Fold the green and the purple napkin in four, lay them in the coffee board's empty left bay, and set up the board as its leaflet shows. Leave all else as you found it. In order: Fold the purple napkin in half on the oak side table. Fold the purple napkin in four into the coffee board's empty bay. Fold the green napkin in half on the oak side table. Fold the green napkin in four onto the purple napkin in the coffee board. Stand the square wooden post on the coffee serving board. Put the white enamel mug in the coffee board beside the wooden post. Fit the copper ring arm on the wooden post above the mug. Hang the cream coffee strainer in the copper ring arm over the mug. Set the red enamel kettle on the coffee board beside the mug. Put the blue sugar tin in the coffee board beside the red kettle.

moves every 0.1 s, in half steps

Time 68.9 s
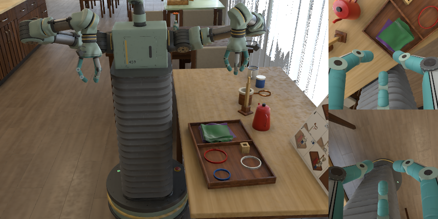C528 R421635577500597475429518568038t500473647i523513646m477513647e354593609 L575635595502600500482500402038t500527647i523487646m477487647e607602652

hold
hold
hold
hold
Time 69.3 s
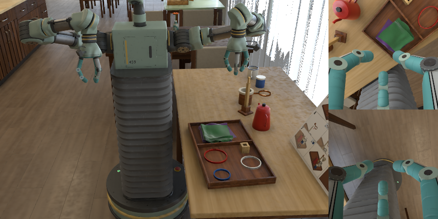C528 R421635577500597475429518568038t500473647i523513646m477513647e354593609 L575635595502600500482500402038t500527647i523487646m477487647e607602652

Le499506492
Le500514486
Le500520484
hold
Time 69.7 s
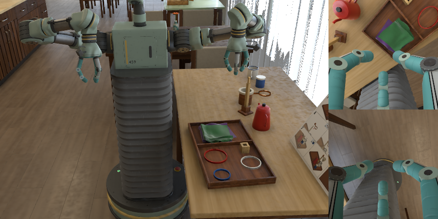C528 R421635577500597475429518568038t500473647i523513646m477513647e354593609 L575635595502600500482500402038t500527647i523487646m477487647e607604651

Le500520484
L501498506500498500500
L518512535500474502500
L537528570497448504500
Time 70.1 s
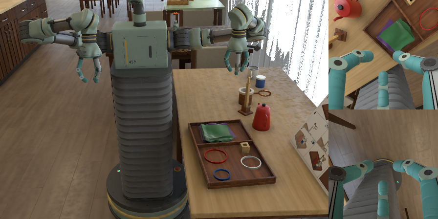C528 R421635577501597475429518568038t500473647i523513646m477513647e354592609 L577636598502600500490500401038t500527647i523487646m477487647e608607651

L554540596497428506500
L557542604497422506500
L542534580499438506500
L525520552499460504500
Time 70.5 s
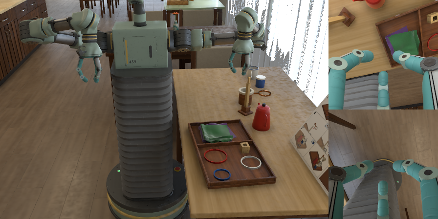C528 R421635577500597475429518568038t500473647i523513646m477513647e354593609 L586644614498600498531499405038t500527647i523487646m477487647e612619668

L514510530500476502500
L511506524500482500500
L511506524500484500500
L511504526502484500500
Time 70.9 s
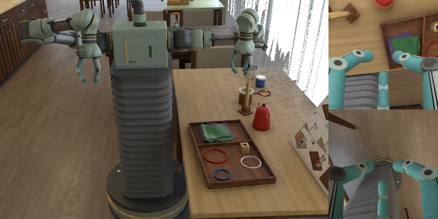C528 R421635577500597475429518568038t500473647i523513646m477513647e354593609 L588645617498600498542499409038t500527647i523487646m477487647e612623674

L511504526500484502500
L511506524500484502500
Re500504498 L509506521500484502500e498502528
L513508526500480502500
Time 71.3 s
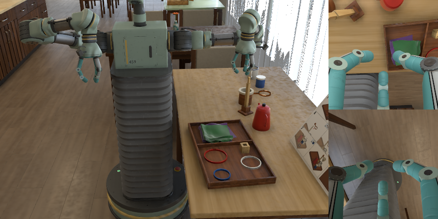C528 R421635577500597475429518568038t500473647i523513646m477513647e354593609 L590647621497600498551500414038t500527647i523487646m477487647e612624679

L526520550502462502500
L542532578501442504500e488518603
L555540600501426508500e476518634
L558542609501420508500e465510641
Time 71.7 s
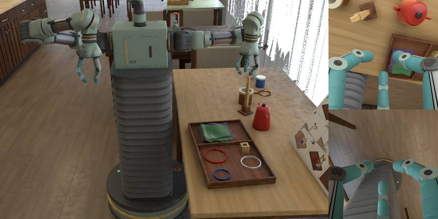C528 R421635577500597475429518568038t500473647i523513646m477513647e354593609 L597653634494600497577503436038t500527647i523487646m477487647e610626695

L558542609503418508500e458508636
L553540600503422508500e452500621
L537528570503446506500
L518512535502472502500
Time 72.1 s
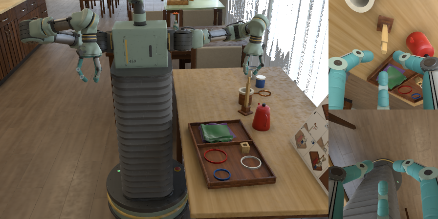C528 R421634577501597475429518568038t500473647i523513646m477513647e354592609 L606659650491599495596508473038t500527647i523487646m477487647e602627716

hold
hold
hold
hold
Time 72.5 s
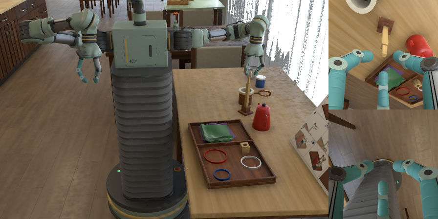C528 R421635577500597475429518568038t500473647i523513646m477513647e354593609 L606660650491600495596507475038t500527647i523487646m477487647e601627718

hold
L497496504
L497494504
hold
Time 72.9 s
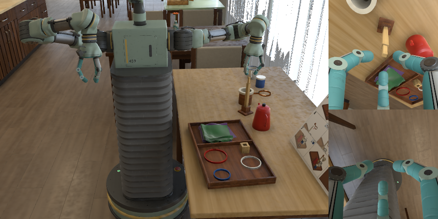C528 R421635577500597475429518568038t500473647i523513646m477513647e354592609 L606660650491600495596507474038t500527647i523487646m477487647e601627718

hold
hold
L496528499
L496558497498502500500
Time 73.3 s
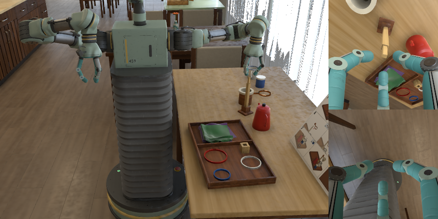C528 R421635577500597475429518568038t500473647i523513646m477513647e354592609 L606662650491600495596507474038t500527647i523487646m477487647e601627718

L496582497
L498584500e491548505
L498574502e492542503
L498556502e494532501
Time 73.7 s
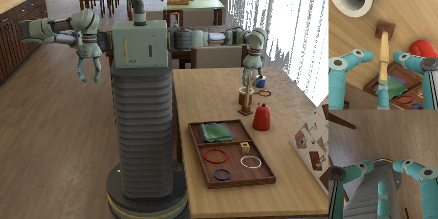C528 R421635577500597475429518568038t500473647i523513646m477513647e354593609 L606677650491599495596507473038t500527647i523487646m477487647e600635720

L498530502e496518501
L498512502
hold
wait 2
Lt500494500i496502500m505502500
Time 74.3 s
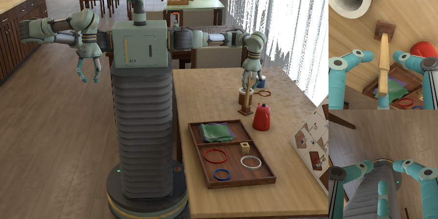C528 R421635577500597475429518568038t500473647i523513646m477513647e354593609 L606680650491599495596507473038t500527647i523487646m477487647e599638720

hold
Lt500494500m505503500
Lt500494500i496502500m505503500
Lt500495500i496502500m505503500
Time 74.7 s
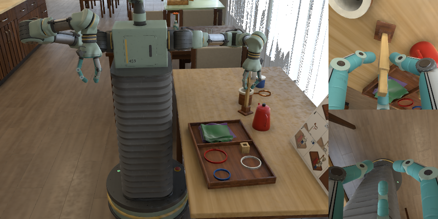C528 R421635577500597475429518568038t500473647i523513646m477513647e354593609 L606680650491599495596507473026t500520647i519489646m482489647e599638720

Lt500494500i496502500m505503500
Lt500494500i496502500m505503500
Lt500494500i496502500m505503500
Lt500497499i498502499m503502498
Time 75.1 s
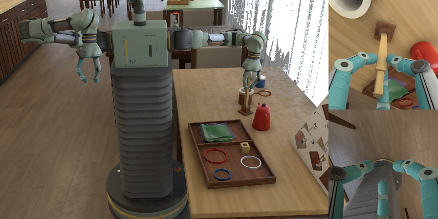C528 R421635577500597475429518568038t500473647i523513646m477513647e354593609 L606679650491599495596507473017t500514648i516490647m486492648e599638720

Lt500493496i491506495m509506494
Lt500489493i485509491m515509490
Lt500487492i484510490m516509490
Lm514507492
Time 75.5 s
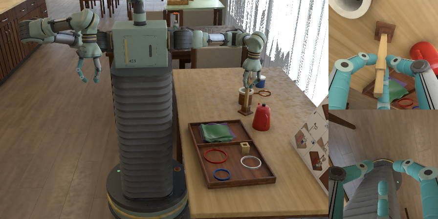C528 R421635577500597475429518568038t500473647i523513646m477513647e354593609 L606680650491599495596507473012t500512646i515490646m489495645e599638720

Li485512491m512505494
Lt500489495m512504494
hold
hold
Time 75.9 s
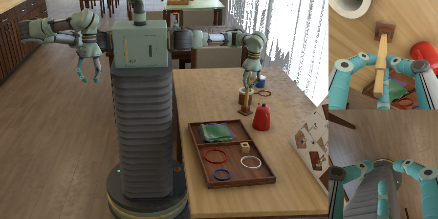C528 R421635577500597475429518568038t500473647i523513646m477513647e354593609 L606680650491599495596507473012t500512646i515490646m490495645e599638720

hold
Li485513490m512503494
hold
Li486513490
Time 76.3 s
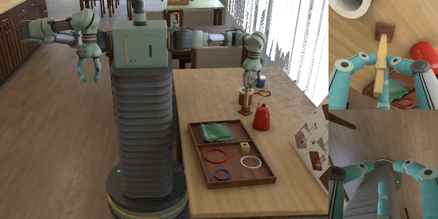C528 R421635577500597475429518568038t500473647i523513646m477513647e354593609 L606680650491599495596507473012t500512646i515490646m490494645e599638720

hold
L498482502
L498452502
L495426489500502500500
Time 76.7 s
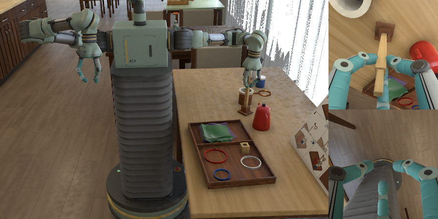C528 R421635577500597475429518568038t500473647i523513646m477513647e354593609 L606677650491599495596507473012t500512646i516491646m491494645e599636720

L488414466500508500500t501489494i486513491m510503495
L481428433500514500500e541462421
L473454400500516500500e547476387
L468476379500516500500e547484373
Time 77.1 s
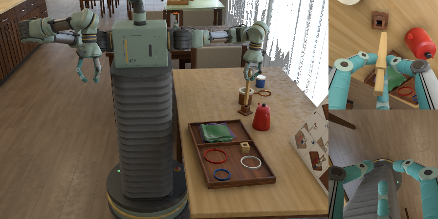C528 R421635577500597475429518568038t500473647i523513646m477513647e354592609 L604665640491599495594507467012t500512646i516491646m491493645e605629709

L465490370500516500500e539482362
L463494370500516500500
L463490368498516500500t501489494i485513490m509504496
L465492370498516500500
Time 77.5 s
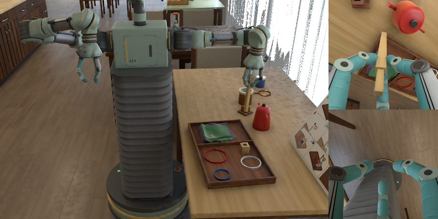C528 R421635577500597475429518568038t500473647i523513646m477513647e354592609 L598664616491600497591507458012t500512646i516491646m491493645e612626685

L465492368498516500500
L465492368500516500500
L463492368500516500500
L463492368498514500500t501488494m508503496
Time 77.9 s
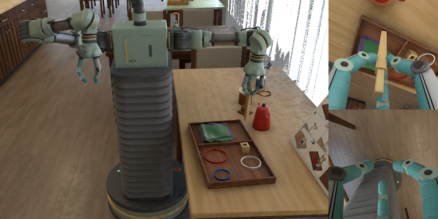C528 R421635577500597475429518568038t500473647i523513646m477513647e354592609 L593663593490599498586508450012t500512646i516491646m491494645e611620661

L463492368498514500500t501488494
L465492370498516500500t501488494m507503496e455474367
L465492370498516498500t501488494e445472368
L469504383498514498500t501488494i484513490
